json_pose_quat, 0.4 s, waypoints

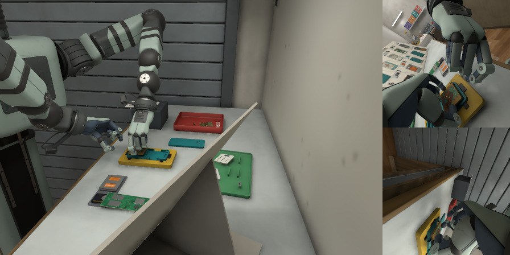R 334 86 44, 74 21 -64, -28 96 -1, 28, tips 13 11 90, 13 67 92, 5 37 62, -8 34 55. L 383 108 25, 0 0 -100, -29 96 0, 23, tips 13 -14 91, 14 -64 92, 5 -37 54, -9 -34 49. Base. Camera 773 -390 376, -37 83 -41, 91 41 1
{"right": {"position": [0.334, 0.086, 0.044], "rotation": [0.420, -0.130, 0.896, 0.055], "gripper": 0.028, "thumb": [0.013, 0.011, 0.090], "index": [0.013, 0.067, 0.092], "middle": [0.005, 0.037, 0.062], "ring": [-0.008, 0.034, 0.055]}, "left": {"position": [0.383, 0.108, 0.025], "rotation": [0.002, -0.145, 0.989, -0.001], "gripper": 0.023, "thumb": [0.013, -0.014, 0.091], "index": [0.014, -0.064, 0.092], "middle": [0.005, -0.037, 0.054], "ring": [-0.009, -0.034, 0.049]}, "base": [0.000, 0.000, 0.000]}

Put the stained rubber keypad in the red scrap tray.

{"right": {"position": [0.334, 0.086, 0.043], "rotation": [0.416, -0.131, 0.898, 0.054], "gripper": 0.029, "thumb": [0.013, 0.011, 0.091], "index": [0.013, 0.068, 0.092], "middle": [0.005, 0.036, 0.062]}, "left": {"position": [0.383, 0.108, 0.027], "rotation": [0.002, -0.144, 0.990, -0.001], "gripper": 0.008, "thumb": [0.013, -0.022, 0.089], "index": [0.015, -0.056, 0.089], "middle": [0.005, -0.038, 0.053], "ring": [-0.009, -0.035, 0.047]}}
